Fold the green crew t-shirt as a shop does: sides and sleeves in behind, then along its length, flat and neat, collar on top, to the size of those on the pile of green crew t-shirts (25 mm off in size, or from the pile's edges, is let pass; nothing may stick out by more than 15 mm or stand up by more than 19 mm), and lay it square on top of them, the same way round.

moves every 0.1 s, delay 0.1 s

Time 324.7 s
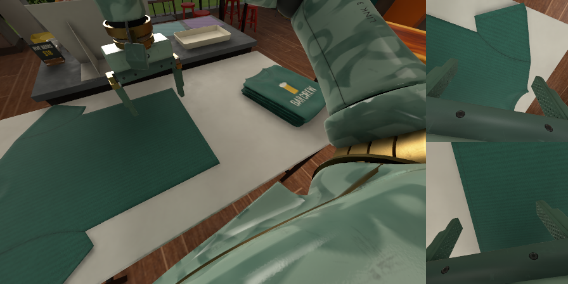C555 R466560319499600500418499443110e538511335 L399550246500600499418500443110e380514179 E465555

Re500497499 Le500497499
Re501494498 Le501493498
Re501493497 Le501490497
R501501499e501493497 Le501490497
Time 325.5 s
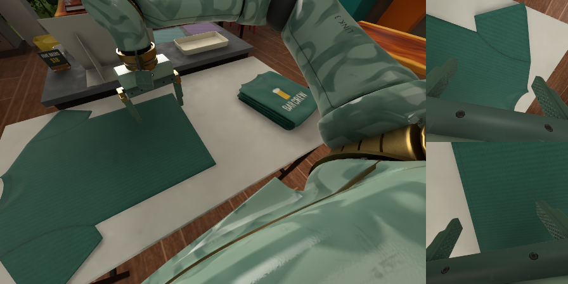C555 R463572324499600500418499443110e535517338 L396562251500600499418500443110e377519182 E465555

hold
R500499500
L500499500
hold
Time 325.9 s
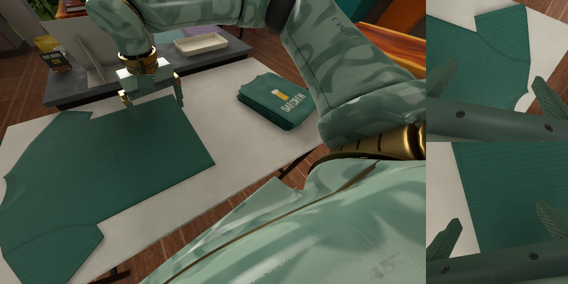C555 R463573324499600500418499443110e535517338 L396563251500600499418500443110e377519182 E465555

hold
E501501
E515502
E543506
E578511
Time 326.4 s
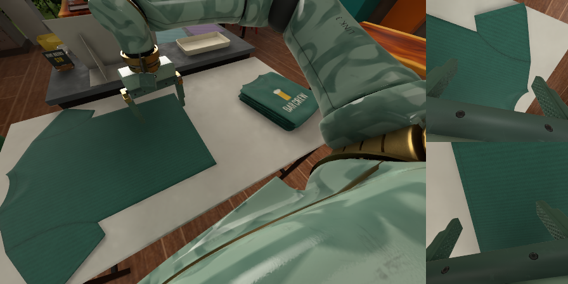C556 R468572326499600500415499447110e541517336 L397563257500600499415500447110e375519189 E468555

E609515
E628518
E632519
E619517
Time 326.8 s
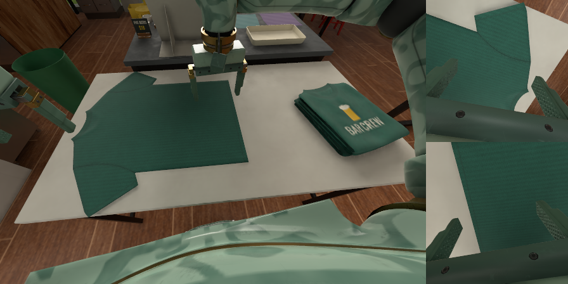C560 R516571331499600501400499494110e585516305 L421561304500600499400500494110e370518255 E496559

E592513
E555508
hold
hold
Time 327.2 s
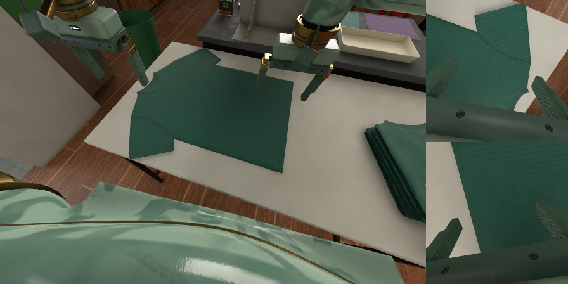C562 R546570322500600501403499525110e604515276 L447561325499600499403500525110e383517295 E514562

hold
hold
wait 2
R500502497 L499503498500503500500
R501505495500500500495 L498507497500506500495
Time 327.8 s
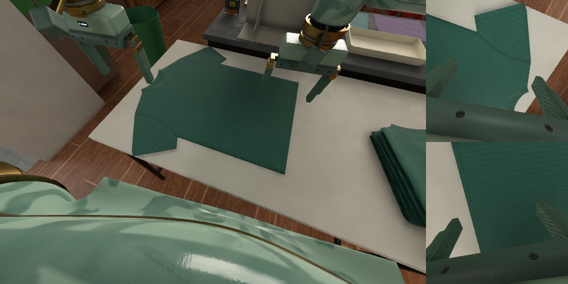C562 R547570321500600501403499526110e604515275 L448561326499600499404500526110e383517296 E515562

R502507494 L497509496500508500500
R502508493500501500493 L496509496500510500496
R502509491 L496511495500511500500
R502510491500501500495 L496513495501512500496
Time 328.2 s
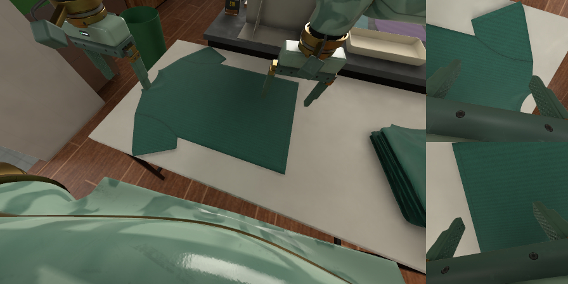C562 R548574319500600501404499527101e607517274 L447565324499600499408500539101e381521295 E515562

R502511491 L495514495500513500500
R502512490500501500495 L495514495500514500495
R502513489 L495515494500514500500
R502514488500501500495 L494517493500515500494
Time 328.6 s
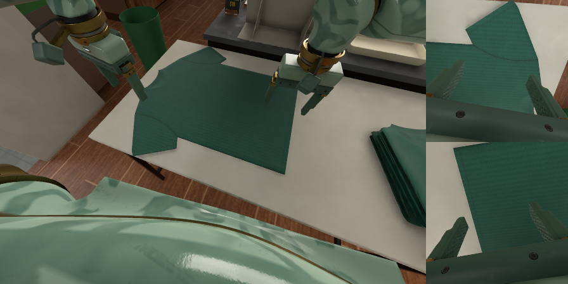C562 R549579314500600501404499528091e609520273 L444572322500600499419500558092e379525293 E515562

R503514488 L494518494500516500500
R503514488500501500494 L494518494500517500495
R503515487 L494518493501517500500
R503516487500501500495 L494518492501518500494
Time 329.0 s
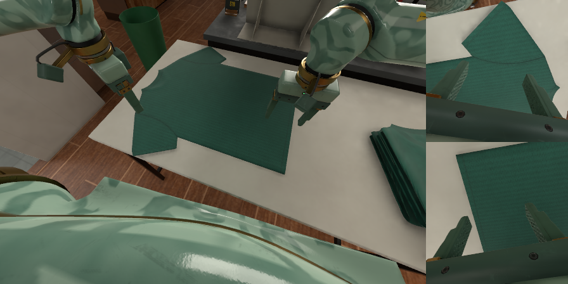C562 R550585310499600501404499529080e612524271 L442579320500600499433500574081e376529289 E515562

R503516486500502499500 L493519493500518500500
R503516486499502500494 L493520493500518500494
R503516487 L493520493500518500500
R503516487500501500494 L494519492500519500495
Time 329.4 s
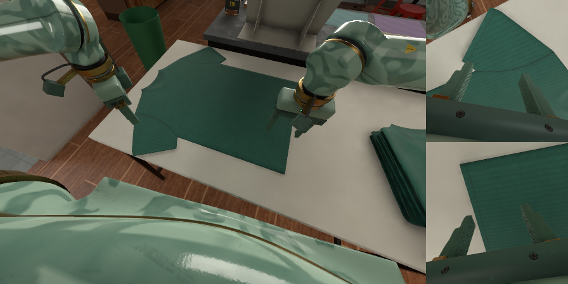C562 R551593304499600500405499531069e615528269 L439588316500600500458500591069e374533286 E515562

R503516487 L494519493500518500500
R503515487500501500495 L493519493500518500494
R503515487 L493519493500517500500
R503515487500501500495 L494519493501517500496
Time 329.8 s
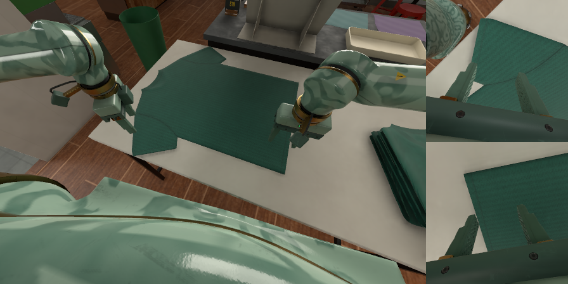C562 R553600299500600500405500532058e617532267 L436597313500600499483501599058e371536282 E515562

R503514488 L495517494501517500500
R503513488500501500496 L495516494500516500495
R503513489 L495516494500515500500
R502513490499501500496 L494515494500514500497
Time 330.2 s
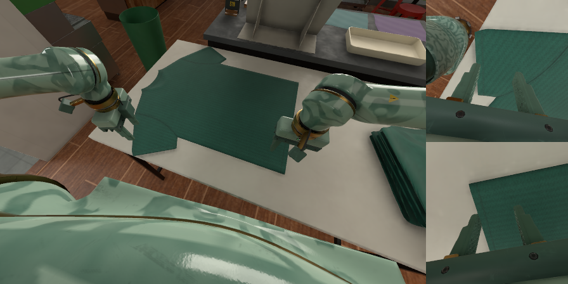C562 R554606294500600501406499534049e619536264 L434604311500600500507500600049e370537279 E515562

R502512490 L495514494500513500500
R502510491500501499497 L496513495500512500496
R502509492 L496512496500511500500
R502508492500501500500 L496510497501510500500
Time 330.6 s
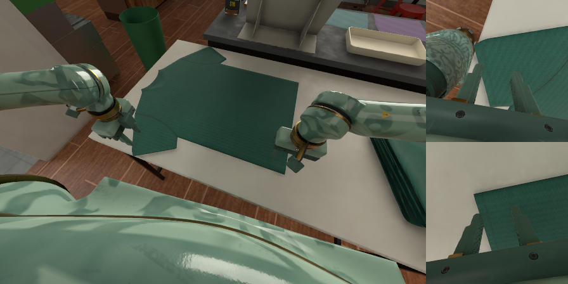C562 R555610291500600500406500535042e620538263 L432609309500600500524500597042e369538277 E515562

R501508493 L497509496501509500500
R501507494 L497507496500508500500
L498504498
R500500499500500500497 L499502500500501500497
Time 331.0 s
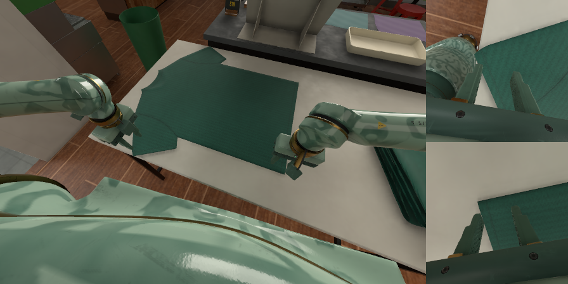C562 R555613288500600500406500535042e621540262 L431613308500600500536500593042e369539276 E515562

L500500500500500500497
hold
hold
hold
R500504500 L501503500
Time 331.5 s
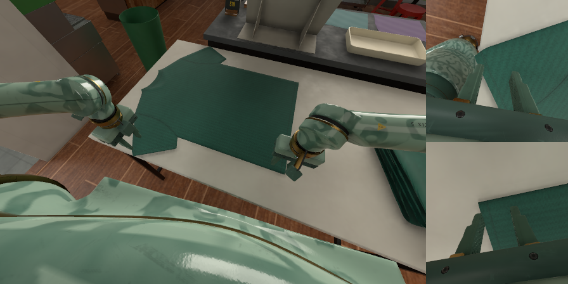C562 R555613288500600500407500535039e621540262 L431613308500600500536500593039e369539276 E515562

R500508501 L501507500
R500510501 L501510500
R500509500 L500509501
R500509500 L500509500501500500500
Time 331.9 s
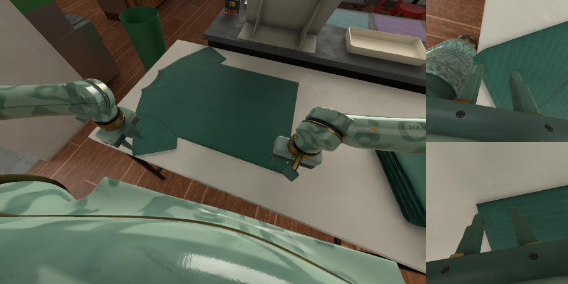C562 R555618288500600500406500535039e620542263 L431617308500600500536500593039e370539277 E515562

R500508501501501500500 L500508500
R500506500 L501505500
R500502500500500500500
hold
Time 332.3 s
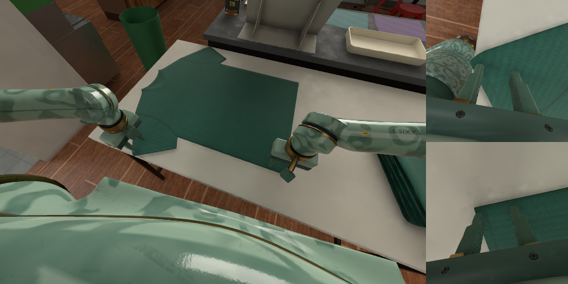C562 R555620289500600500407500536039e620544263 L431619308500600500536500593039e370540278 E515562

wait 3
L500500500
R500501499 L499501500
R500502499 L500502500
R500503500 L500502499
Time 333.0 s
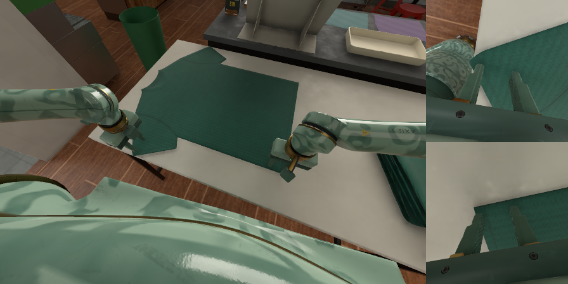C562 R555620289500600500407500536039e620544263 L431620308500600500536500593039e370540278 E515562

R500503500 L500502499
R500502500 L500502500
R500502499 L500502500
R500502499 L500502500
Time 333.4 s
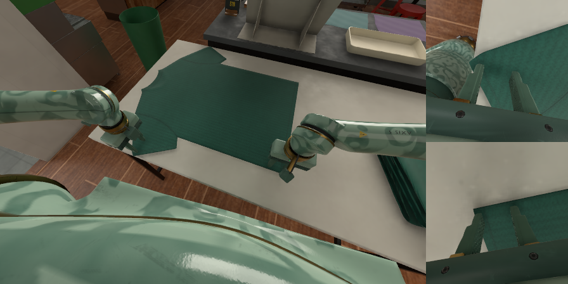C562 R555621289500600500407500536039e620545263 L431621308500600501536499593039e370540279 E515562

R500503500 L500502500
R500503500 L500502499
L500502499
hold
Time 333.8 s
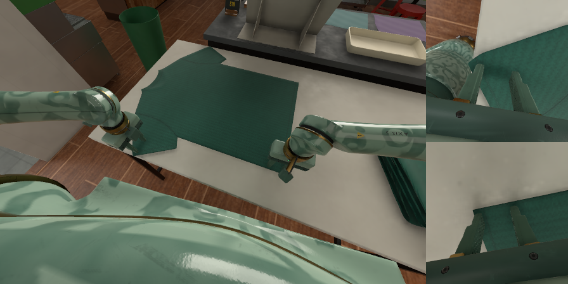C562 R555622289500600500407500536039e620545263 L431622308500600500536499593039e370540279 E515562

hold
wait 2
R500502499 L500501500
L500502500
L500502500
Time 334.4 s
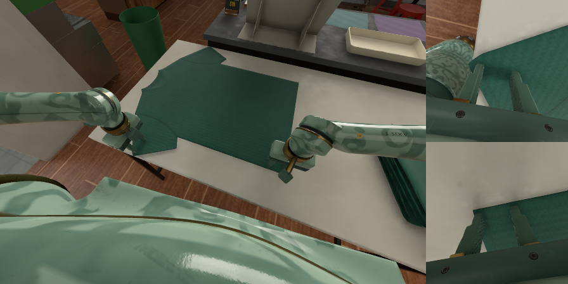C562 R555622289500600500407500536039e620545263 L431623308500600501536499593039e370541279 E515562

L500502500
L500502500
R500502500 L500502499
L500502499
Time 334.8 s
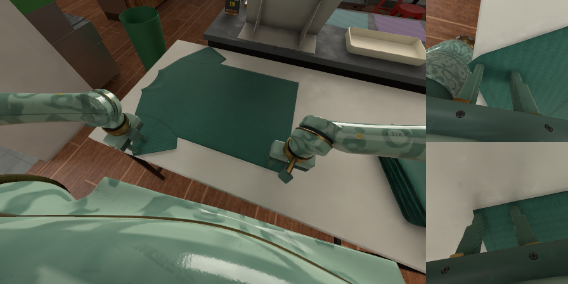C562 R555622289500600500407500536039e620545263 L431623308500600500536500593039e371541280 E515562

L500502500
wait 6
R500503500500500500497 L500502500500500500497
R499502500 L501502501
R498502500500500500496 L501501502500500500496
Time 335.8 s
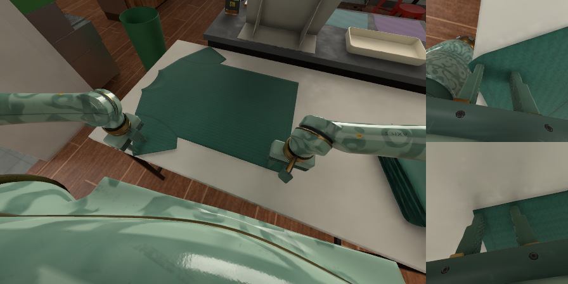C562 R555622289500600501407500536037e620545263 L431623308500600500536500593036e371541280 E515562

L501501502
R498502501499500500496 L501502502501500500496
R497502501 L501502503
R497502501500500500496 L500502503500500500496
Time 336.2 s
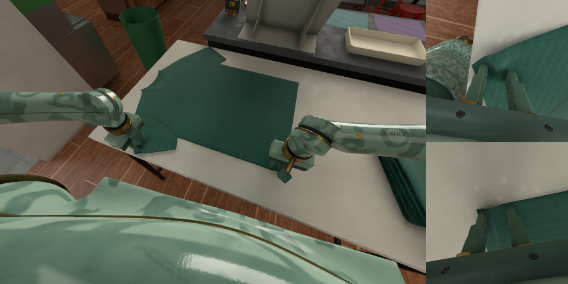C562 R554622290500600500407500536028e619545264 L432623309500600500536500593028e371541281 E515562

L500502503
R498502500500500500496 L500501502500500500496
R497502501 L501502503
R497502501500500500495 L501502503501500500496
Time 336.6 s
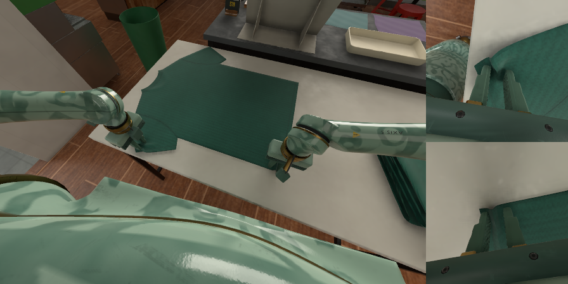C562 R553622290500600500407500536021e618545265 L432623310500600500536500593020e371541282 E515562

hold
R498502500500500500496 L500502502500500500495
R497502501 L501502503
R497502501499500500494 L501502504500499500494
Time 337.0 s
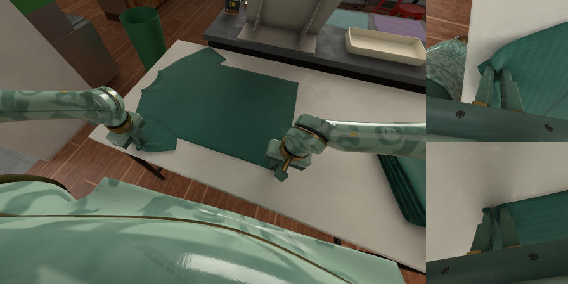C562 R553622290501600501407500536012e617546266 L432623311500600500536500593012e372541282 E515562

R496502501500500500494 L501501504500499500494
L501502503
hold
R499502500
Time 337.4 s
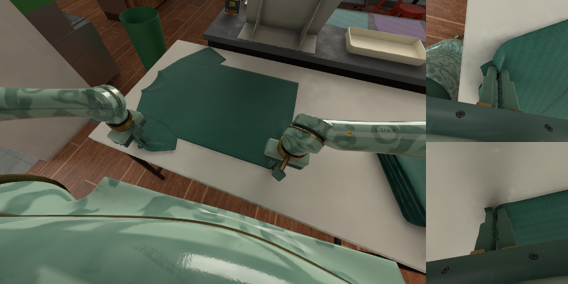C562 R552622290501600501407500537005e617546267 L433623312500600500536500593005e372542283 E515562

R499502500499499501490 L499502500501500500490
hold
R500502500500500500500 L499502500500500500500
hold
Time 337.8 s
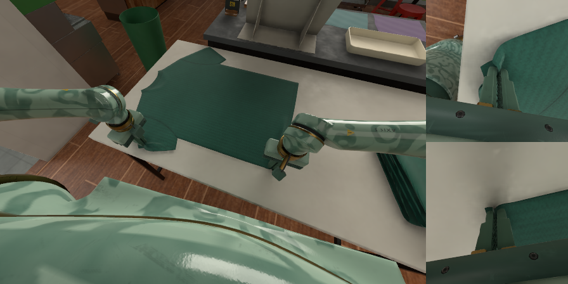C562 R551622290500600500407500536004e617546267 L433623312500600501536499593004e372542283 E515562

hold
R500500500499500501500 L500497501
R500497500 L500491501
R500494501498500501500 L500487501
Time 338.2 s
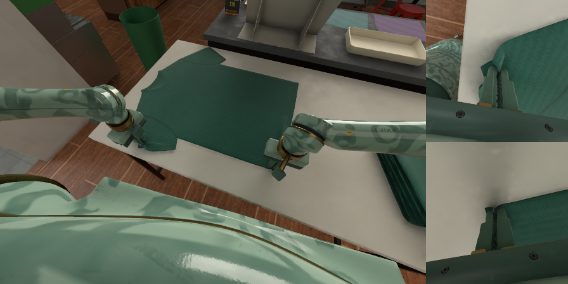C562 R551622290500600499407500536004e617545266 L433622312500600500536500593004e372541282 E515562

R500492501 L500485501
R500492501498500501500 L501483503
R500491501498499501500 L502482504
R501490502498500501500 L503481505
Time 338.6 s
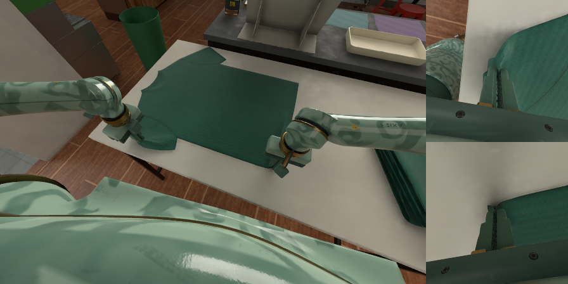C562 R551619291498600497407499536004e617544266 L433615313500600500536500593004e371540281 E515562

R502490503498500500500 L503481507
R502490504497500501500 L503480510
R501490505497500501500 L504479512
R502490507497500501500 L506479514
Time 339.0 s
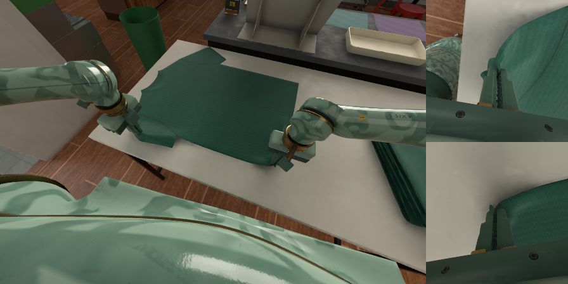C562 R552615292497600493407500536004e618541266 L434607317500600500536500593004e372538283 E515562

R503490507 L507480516500501500500
R504489508498500501500 L508480520
R504489509497500501500 L509480522
R504491511497500501500 L510481524
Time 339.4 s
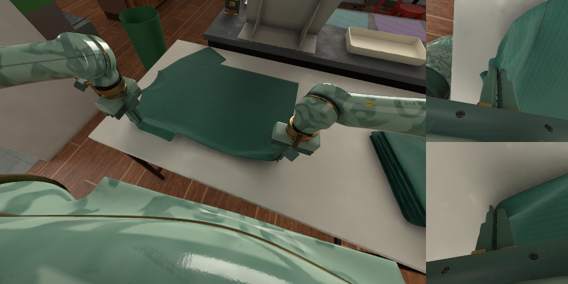C562 R554610296496599490407500536004e618538266 L438599324500600500536500593004e376537289 E515562

R505492512497500501500 L510482527
R506492513497500501500 L511485530e516492521
R506493513497500501500 L512486531
R505494513497500501500 L513489532
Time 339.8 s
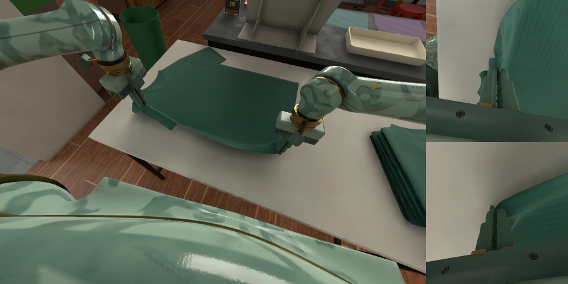C562 R556607301494599485407500536004e617536268 L442592337500600500536500593004e383534298 E515562

R506495514497500501500 L513491534
R506496515497500501500 L513494535
R506498515497500501500 L514497535
R506500515497500501500 L514500535
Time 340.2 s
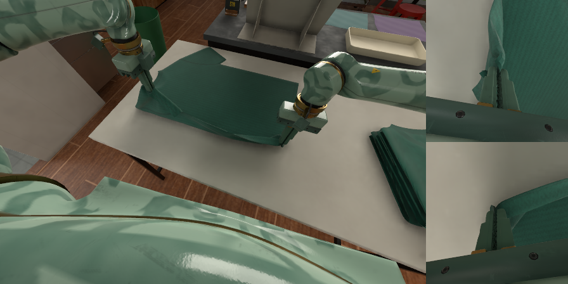C562 R558605307492598481407500536004e614535270 L448589351500600499536501593004e392533307 E515562

R506500515497500501500 L513501535
R506502514497500501500 L512505533
R506503513497500501500 L512508532
R506504512498500501500 L512510530
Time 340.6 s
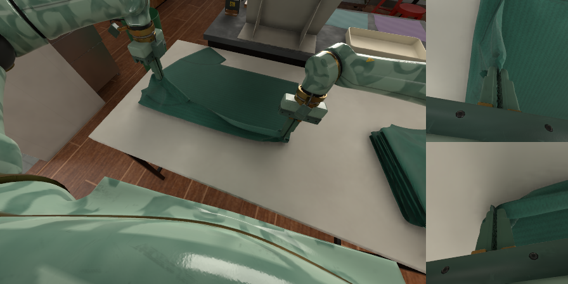C562 R561606314491597476407500536004e611536273 L453590366500600499536501593004e404535315 E515562

R505505512498500501500 L511511529
R504506511498500501500 L510513526
R504506509497500501500 L509515524
R504506508497500501500 L508516522
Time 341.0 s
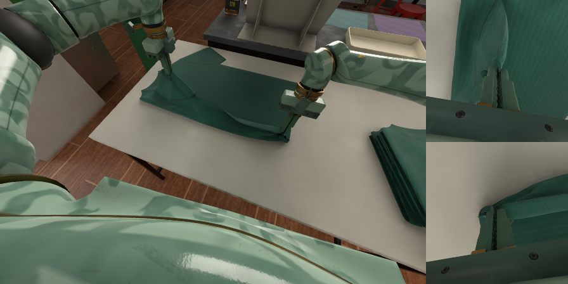C562 R563608319489595472407500536004e608537276 L458595377500600499536501593004e416538321 E515562

R504507508 L507516519
R503507507498500500500 L506517516
R502507506498500501500 L505517514
R502507505498500501500 L504516512
